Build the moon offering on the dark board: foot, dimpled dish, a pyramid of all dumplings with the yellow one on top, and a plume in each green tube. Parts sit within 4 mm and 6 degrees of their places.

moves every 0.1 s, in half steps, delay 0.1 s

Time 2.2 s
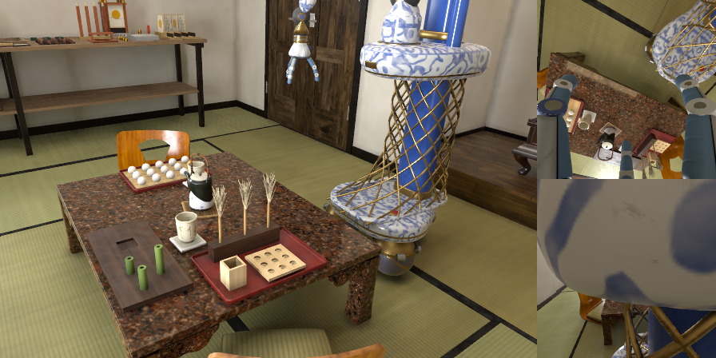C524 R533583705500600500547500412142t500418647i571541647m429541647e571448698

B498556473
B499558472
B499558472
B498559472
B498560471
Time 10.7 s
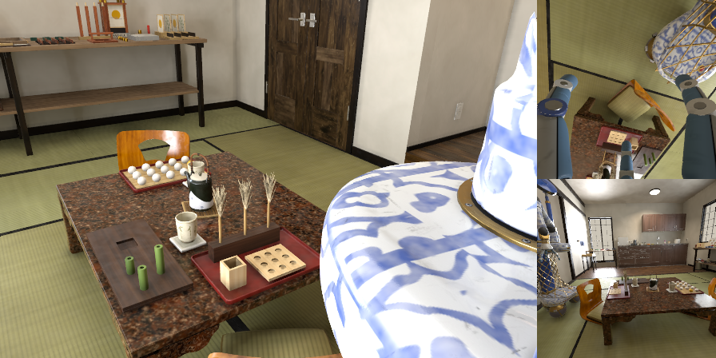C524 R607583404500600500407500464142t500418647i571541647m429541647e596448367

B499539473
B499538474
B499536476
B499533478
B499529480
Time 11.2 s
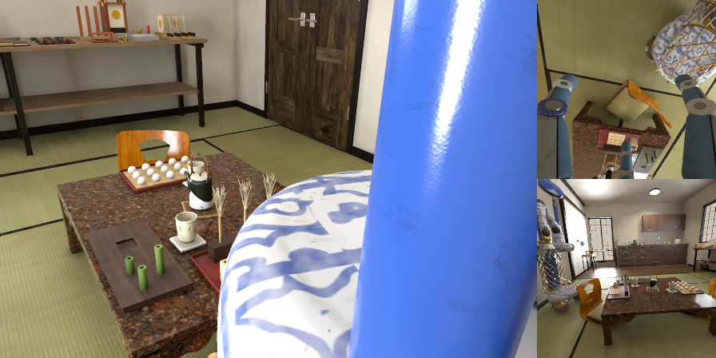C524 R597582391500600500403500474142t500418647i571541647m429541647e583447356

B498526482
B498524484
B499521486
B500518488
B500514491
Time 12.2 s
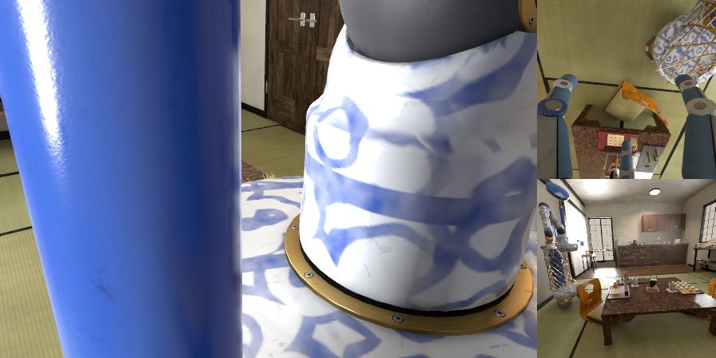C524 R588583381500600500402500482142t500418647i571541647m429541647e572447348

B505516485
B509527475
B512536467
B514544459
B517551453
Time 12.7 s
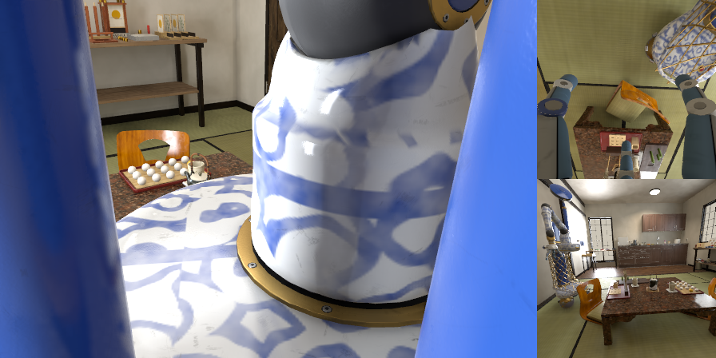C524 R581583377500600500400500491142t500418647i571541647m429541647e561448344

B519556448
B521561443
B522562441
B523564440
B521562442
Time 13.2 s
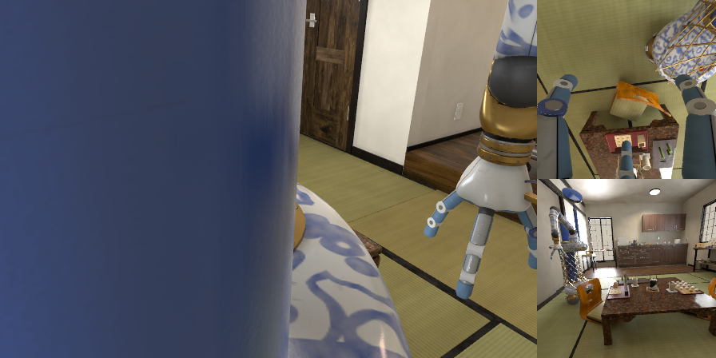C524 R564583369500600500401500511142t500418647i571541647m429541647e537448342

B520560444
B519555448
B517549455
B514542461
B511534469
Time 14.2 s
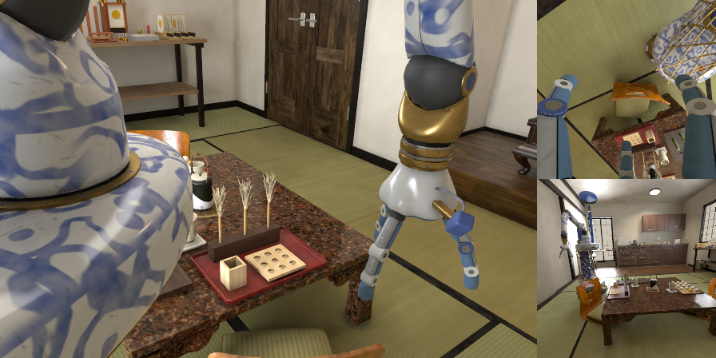C524 R541583364500600500407500536142t500418647i571541647m429541647e511447344

hold
hold
B501506494
B505517482
B509531468
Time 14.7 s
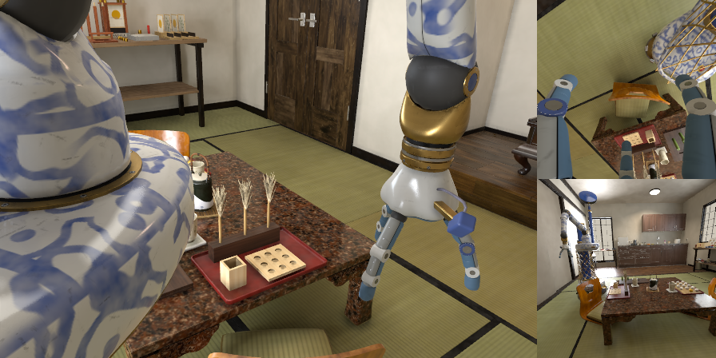C524 R541583364500600500407500537142t500418647i571541647m429541647e509448344

B512543457
B515552447
B517556442
B518556441
B517554443
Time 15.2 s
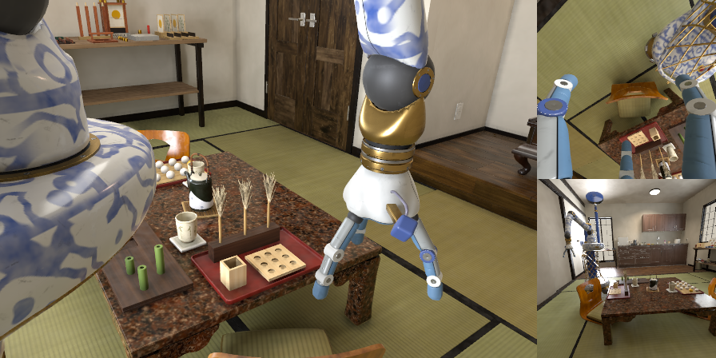C524 R525583362500600500415500553142t500418647i571541647m429541647e489448349

B514547451
B511538461
B507525475
B503511489
hold
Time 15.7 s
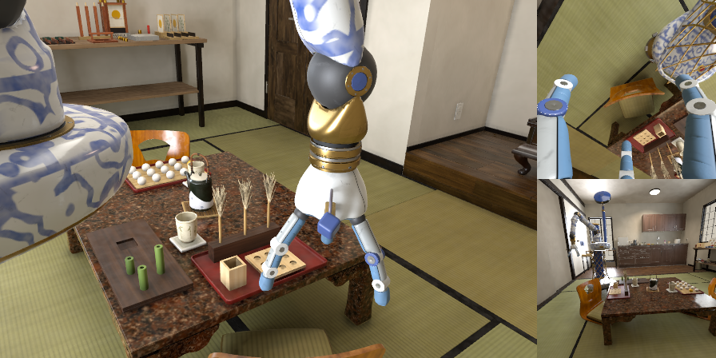C524 R513583362500600500424500565142t500418647i571541647m429541647e477447354

hold
hold
hold
hold
R497496512t500502500i498499500m502499500
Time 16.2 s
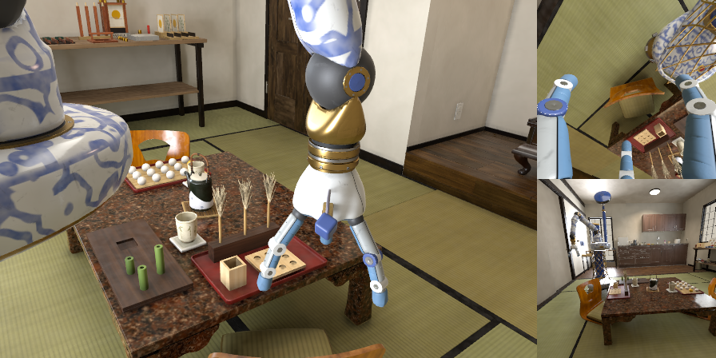C524 R513583362500600500424500565142t500418647i571541647m429541647e478448353

R492488530t500508500i493496500m507496500
R483480555t500512500i490494500m510494500
R478474575502502502500t500511500i491495500m509495500
R475468589504504504500t500508500i491495500m509495500
R471466596504506504500t500506500i491495500m509495500
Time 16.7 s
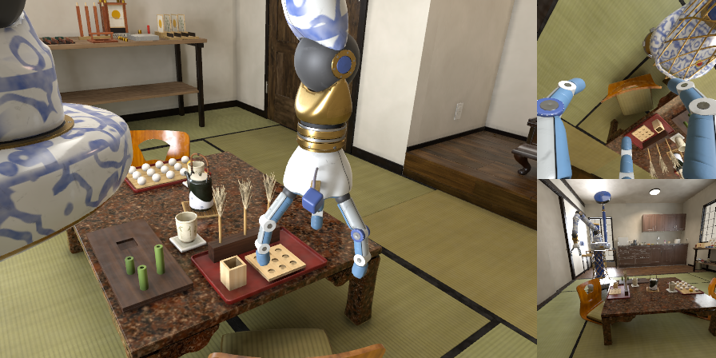C524 R509578375500600501425499566121t500431647i560534647m440534647e475442363

R471466596504506504500t500505500i491495500m509495500
R471468596504506506500t500506500i491495500m509495500
R471466598506506506500t500507500i497498500m503498500
R471466596506506506500t500507500i497498500m503498500
R471466598504508504500t500508500i497498500m503498500
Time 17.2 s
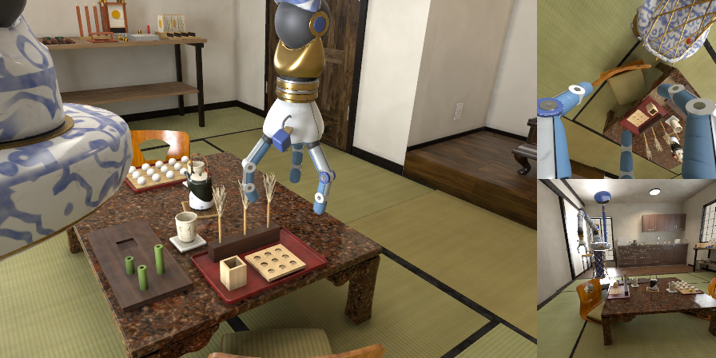C524 R501569402496600505429494570098t500442647i549528647m451528647e470436375

R473468598504508504500t500503500i490494499m510494499
R473468596506506506500t500498500i499500500m501500500
R473466594506506506500t500501500i501500500m499500500
R471466596506506506500i502501500m498501500
R471466598506506504500
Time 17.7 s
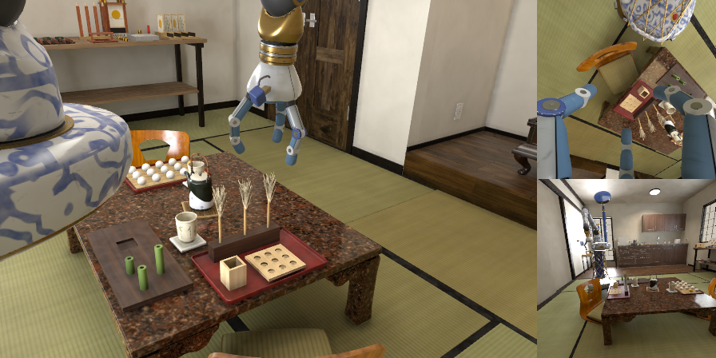C524 R494559428493599509434488574089t500446647i545526647m455526647e465433386

R473466596506508504500
R471464598506508506500
R473466596506508506500
R473466596506506504500
R471464596506506504500
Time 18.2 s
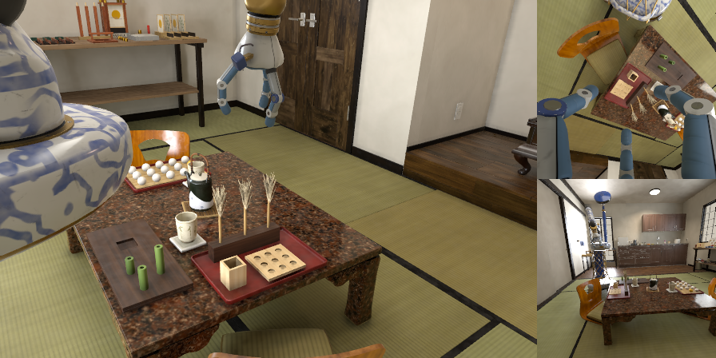C524 R486550455490598515440482578088t500447647i545526647m455526647e461433396

R471464596506508506500
R473466594506508506500
R473466596506506504500
R473466594506506504500
R476470583
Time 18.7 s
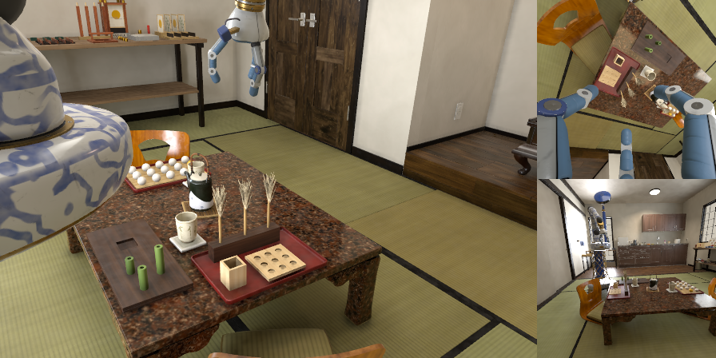C524 R478540481487597520446476581088t500447647i545526647m455526647e459437407

R483478561
R488488539
R495494518
hold
hold
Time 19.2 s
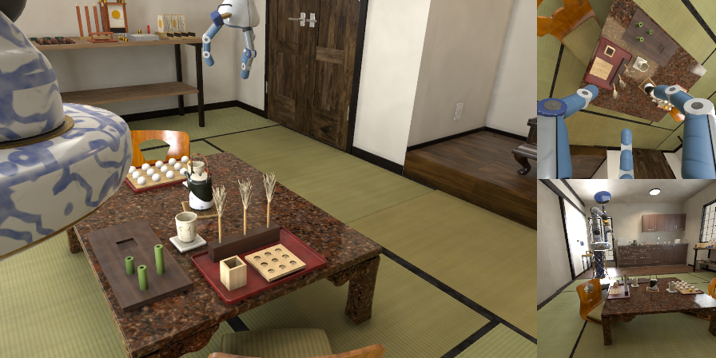C524 R474536494486597521447475581088t500447647i545526647m455526647e458439412

hold
hold
R500504500
R500512500e498512500
R500522498e496524500
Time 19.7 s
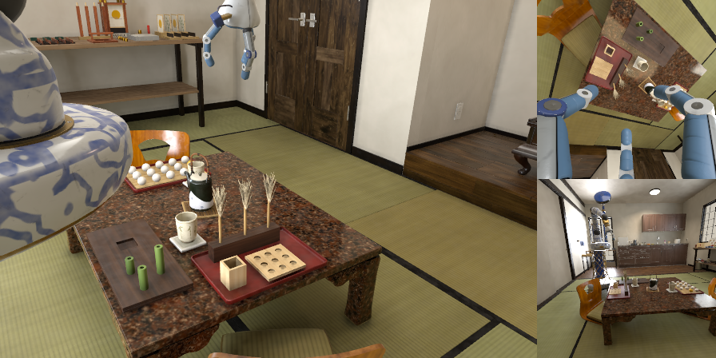C524 R475537494486597522447474581088t500447647i545526647m455526647e458440412

R500532498e498532498
R498538500e500538500
R500546500e502542502
R500550500e502544502
R500546500e500542502
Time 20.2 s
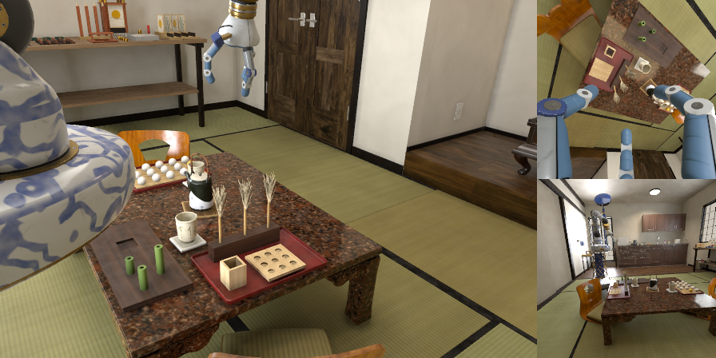C524 R474549493486597522447474581088t500447647i545526647m455526647e458451413

R500542500e500540500
R500536500e500538498
R500538500e500538498
R500536500e498538500
R500540500e500540500
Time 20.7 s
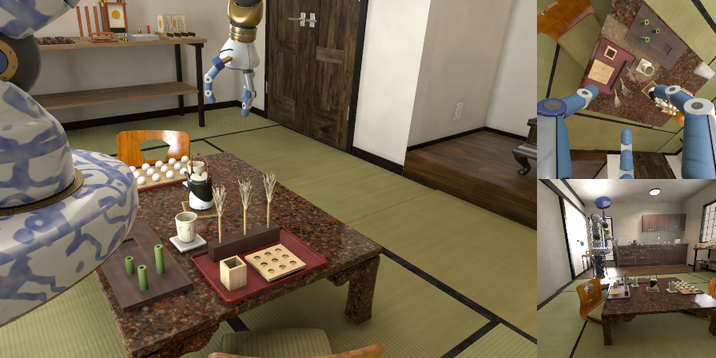C524 R474559493486597522447474581088t500447647i545526647m455526647e458459413

R500540500e500540500
R500538500e500540498
R500538500e500540498
R500540500e500540500
R500538500e500538500
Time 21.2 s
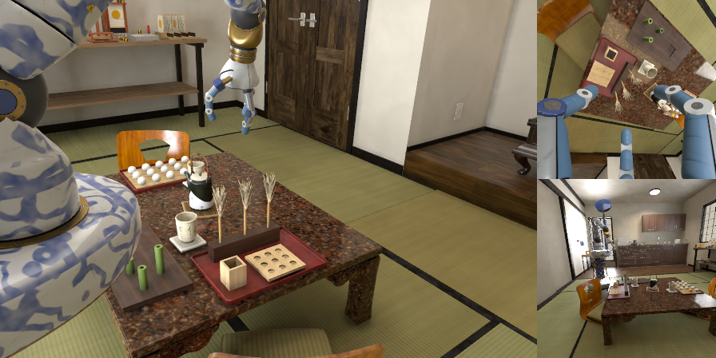C524 R475571493486597522447474581088t500447647i545526647m455526647e458473413

R500536500e498538500
R500538500e498540500
R500542500e500542500
R500542500e500540498
R500540498e500540498
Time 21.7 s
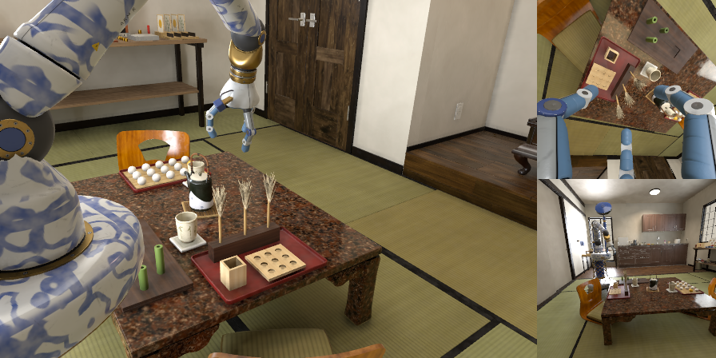C524 R475582494486597522447474581088t500447647i545526647m455526647e458484413

R500540500e500540498
R500540500e500540500
R500538500e500540500
R500538500e500540498
R500540500e500542500
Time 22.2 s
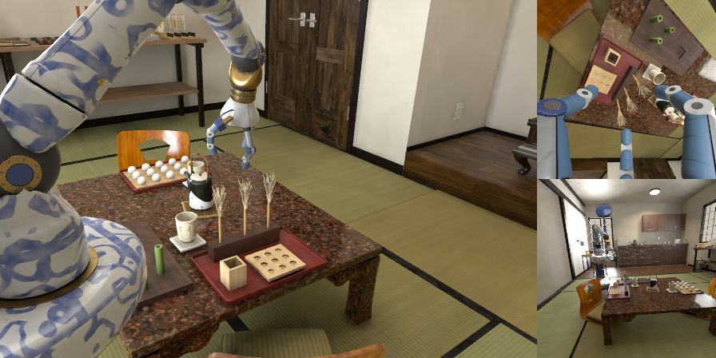C524 R475593493486597522447474581088t500447647i545526647m455526647e458495413

R500536500e498538498
R498528500e496534496
R500516500e498522496
R500508500e500510498
hold
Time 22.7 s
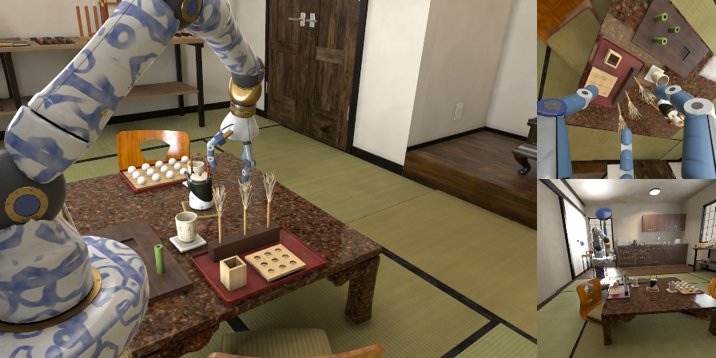C524 R474599494486597522447474581088t500447647i545526647m455526647e457502412

hold
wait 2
R500504498
R500512498e500510500
R500520500e498522500
R500530500e498532500
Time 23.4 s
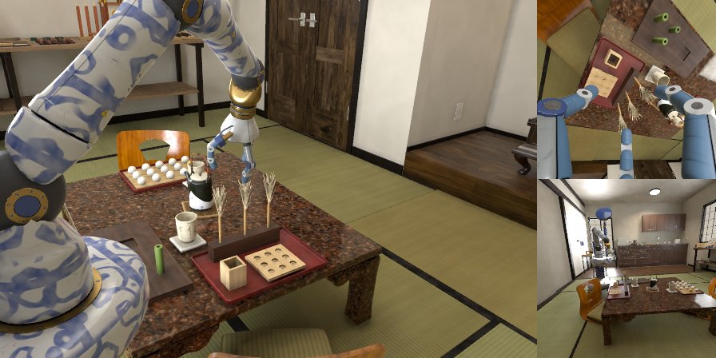C524 R474601493486597522447474581088t500447647i545526647m455526647e457504412

R500538500e500538500
R500544500e502542500
R500552500e504546502
R500548500e502544502
R500542500e500540500
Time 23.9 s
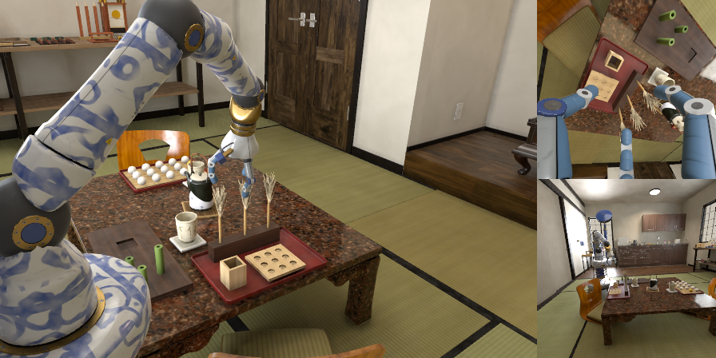C524 R474613493486597521447474581088t500447647i545526647m455526647e458516413

R500538500e498538500
R500538500e498540500
R500538500e500540498
R500542500e502542500
R500542500e500540500
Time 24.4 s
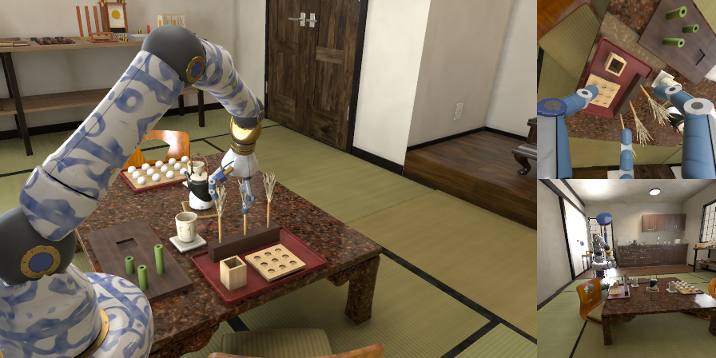C524 R474624493486597522447474581088t500447647i545526647m455526647e458527413

R500538500e498540500
R500538500e500540500
R500540500e500540500
R500538500e500538500
R500536500e500538498
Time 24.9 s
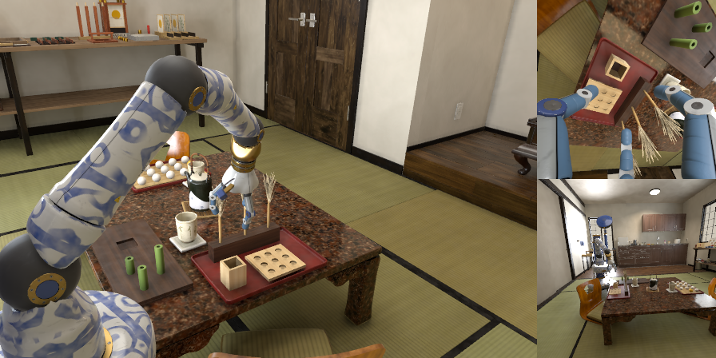C524 R474635493486597522447474581088t500447647i545526647m455526647e458538413

R500540500e500540500
R500542500e500540500
R500538500e500538500
R500536500e500538498
R500538500e500540500
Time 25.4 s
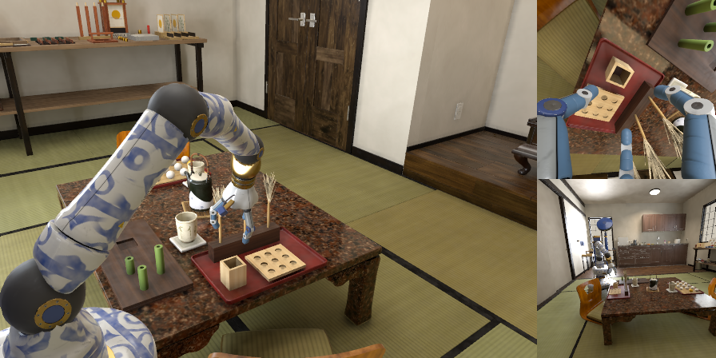C524 R474646493486597522447474581088t500447647i545526647m455526647e458548413

R500542500e500542500
R500540500e500540500
R500538500e500538500
R500536500e500536500
R500536500e500536498
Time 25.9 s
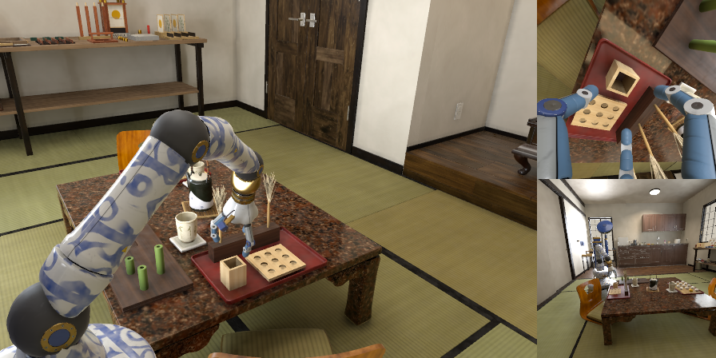C524 R474656494486597522447474581088t500447647i545526647m455526647e458559413

R500530500e498536498
R500520500e496530496
R500510500
hold
hold
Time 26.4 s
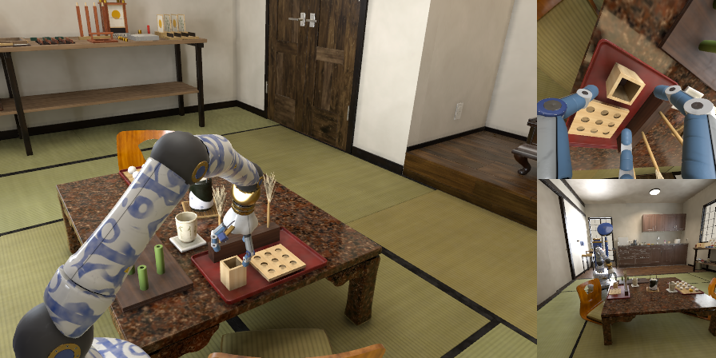C524 R474662494486597522447474581088t500447647i545526647m455526647e457565412

R496512502500502500500
R490522505
R488538507
R488552507
R492554504
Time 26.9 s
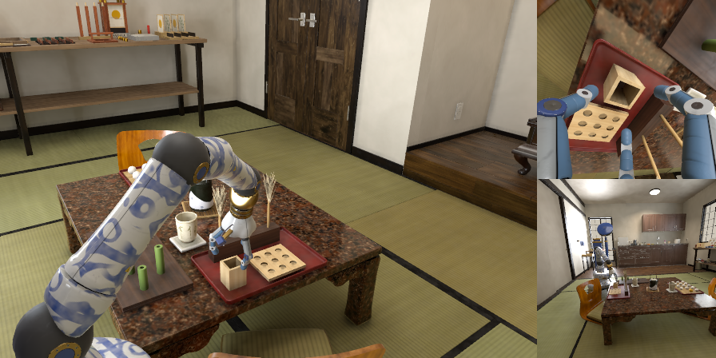C524 R473668495486597522448474581088t500447647i545526647m455526647e458568415

R496546500t500502500i498499500m502499500
R498536500t500504500i497498500m503498500
R500528500t500501500m503499500
Rt500507499i490494499m510494499
R500504500t500502500i498499500m502499500
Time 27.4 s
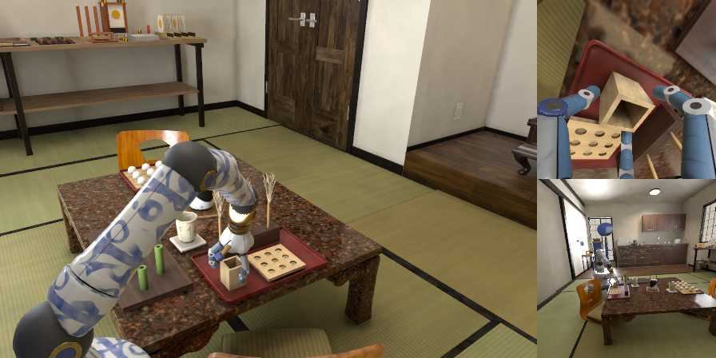C524 R472679495486597522448474581082t500450647i542524647m458524647e460572418

Rt500501500i501501500m499501500
Rt500504500i497499500m503499500
Rt500510500i495497500m505497500
Rt500508500i494497500
Rt500505499i493496499m507496499
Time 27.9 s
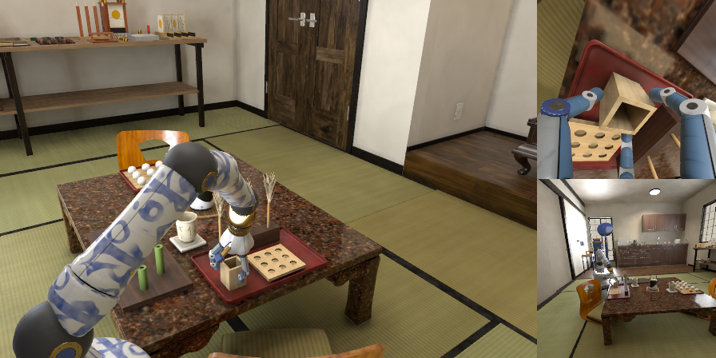C524 R472679495486597522448474581066t500459647i536521647m464521647e460572418

Rt500509497i486492496m514492496
Rt500515496i479488493m521488493
Rt500515496i479489493m521489493
Rm521490493
Rt500512496i479491493
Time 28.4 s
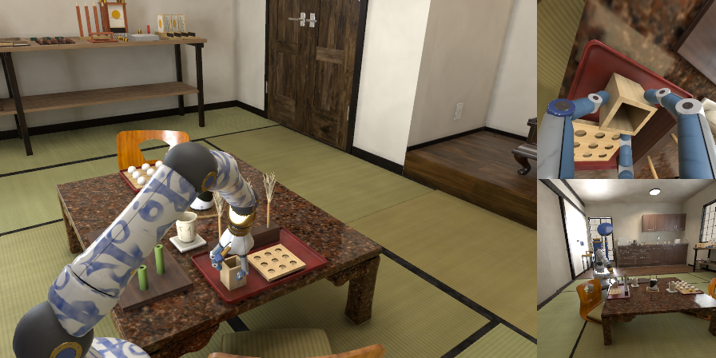C524 R472679495486597522448474581058t500464646i533517646m467517646e460572418

hold
Rm522491493
R500492500
R500478500
R492460500
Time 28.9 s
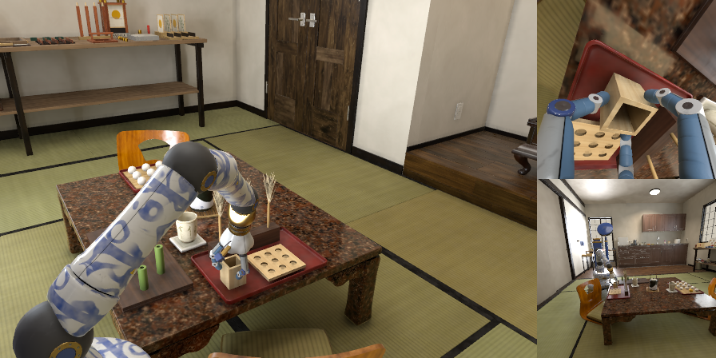C524 R472677495486597522448474581057t500465645i533517646m467518646e460571417

R478446501t500511497i478492493
R452444506
R423452514
R407466525
R404476539
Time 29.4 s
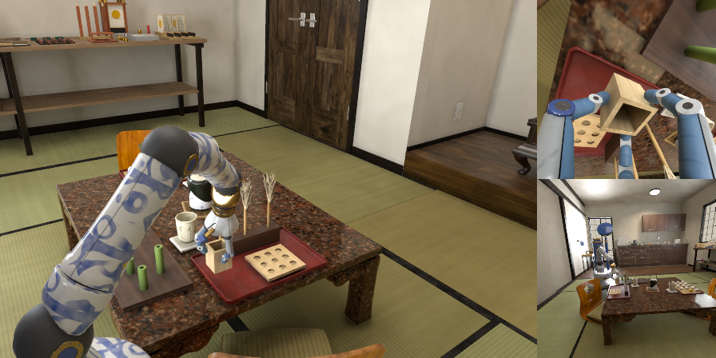C524 R456664498486597522448474581057t500465645i533517646m467518646e450563416

R406484551i478493493m523492493
R413488561
R417492568
R416496570
R415500562
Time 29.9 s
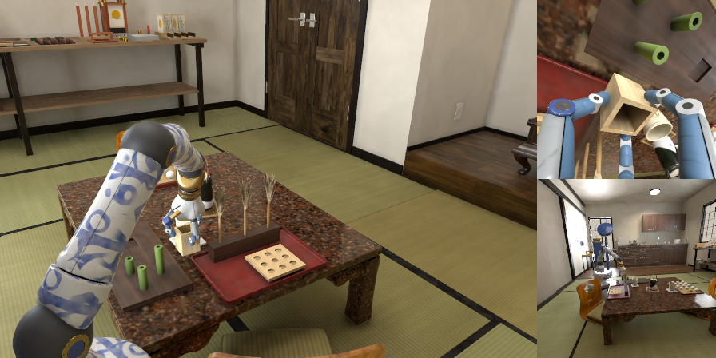C524 R433661515486597521448475581057t500465645i533518646m467518646e439566428

R407504555
R404508545
R400512537500500500500t500510497i477493493m523493493
R402514533
R400518535
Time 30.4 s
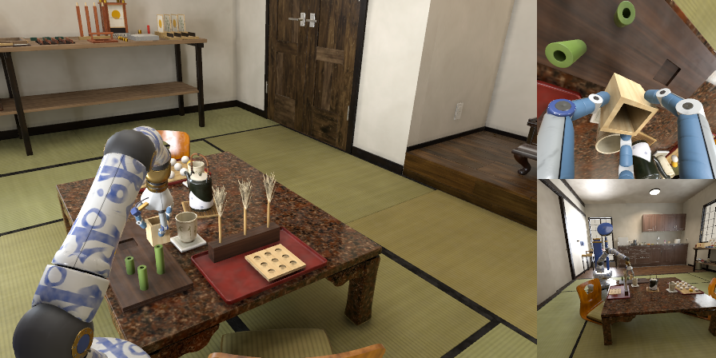C524 R406664527486597521448475582057t500465645i533518646m467518646e425574439

R402520539
R412522541
R430520538
R453516528502500500500
R477508517i476494492m524493492
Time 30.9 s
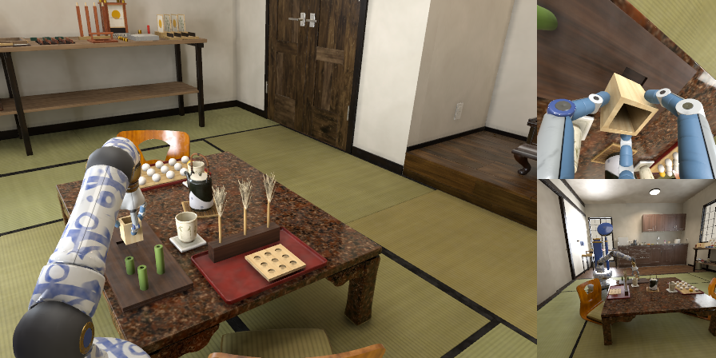C524 R385669537487597520448475582057t500465645i533518646m467518646e412587448

R492502508
Rt500509498m524493493
Ri477494493m523493493
R500498500
Ri476493492m524493492
R498500500
R494508500506500498500
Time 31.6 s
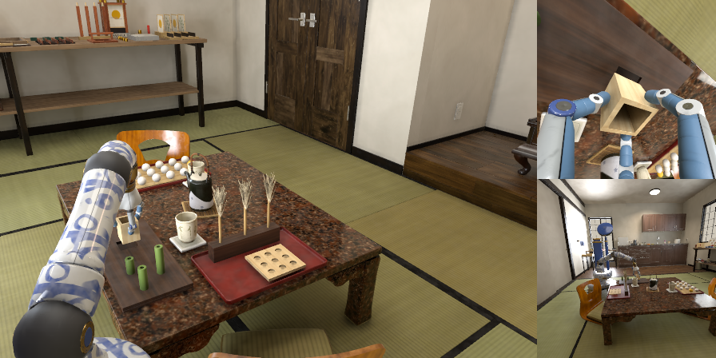C524 R384670538486597521448475581057t500466646i532518646m467518646e412588448

R490516499510500497500t500508498i477494493m524494493
R486520499512500497500
R486518499512500497500
R492514498508500500500
R498510500i476494492m524493492
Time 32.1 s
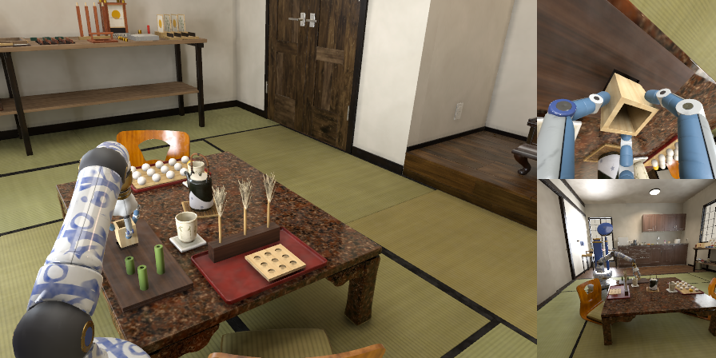C524 R381674538488595530447469579057t500466646i533519646m467519646e410585447

R500506500
R500504500t500507498
R500502498m524494493
R500502494
R500500494498500500500
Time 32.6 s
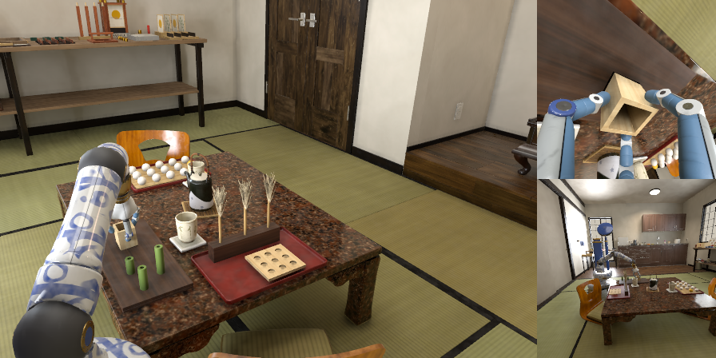C524 R381676538488595530447468579057t500466646i533519646m467519646e410585447

R500500498496500500500m524494492
R500502502492500500500
R500504504490500503500i476495492
R500504504490500503500
R500506504492500502500t500506498i475495492
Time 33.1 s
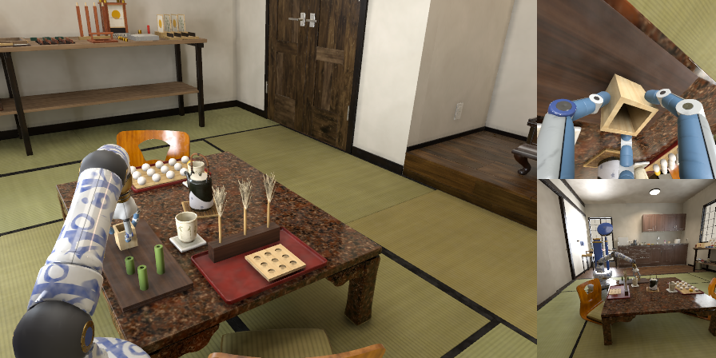C524 R381676538487596525447472580057t500466646i532519646m467519646e410589449

R500506504
R500508504m525494492
R500506502i476495492
R500504500
R500502500
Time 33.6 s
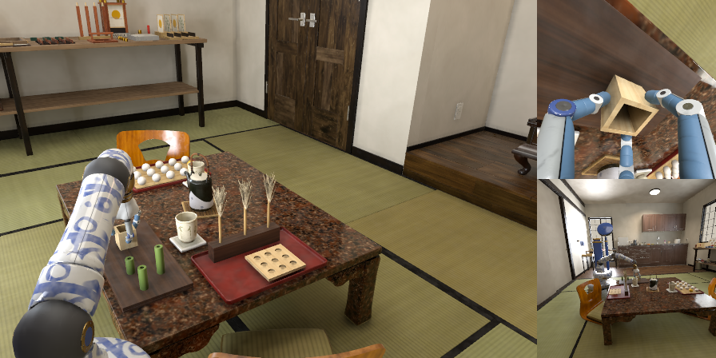C524 R381678538487597522447474581057t500466645i532519646m466519646e410592450

Rt500505499
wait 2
Rt500501500i482493495m519493495
Rt500481503i502505502m499504502
Rt500453499i527519501m469521501
Rt500440489i551530491m452529492
Rt500449481i552527484m450527484
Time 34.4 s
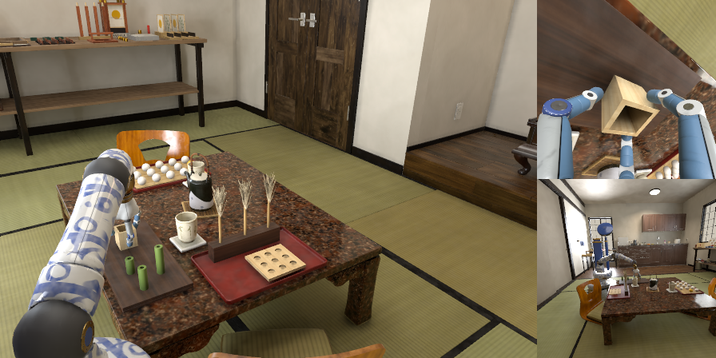C524 R381678538487597522447474581084t500445649i539525648m459526649e410592450

Rt500470483i537518482m467517483
Ri519510486m482510486
Rt500491493i508505493
Rm496502496
Rt500498498
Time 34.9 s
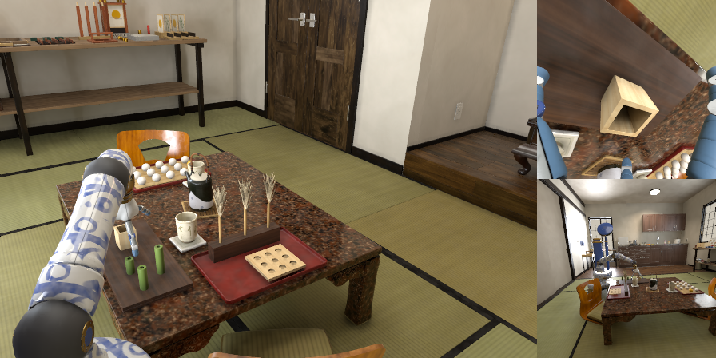C524 R381678538487597522447474581142t500392629i594555629m406555629e410592450

Ri501500499
R502492496t500506504i494496504m506496504
R506480492t500511509i490494507m511494508
R513460479t500503502i497498503m503498503
R522438463t500503502i499499501m501499501
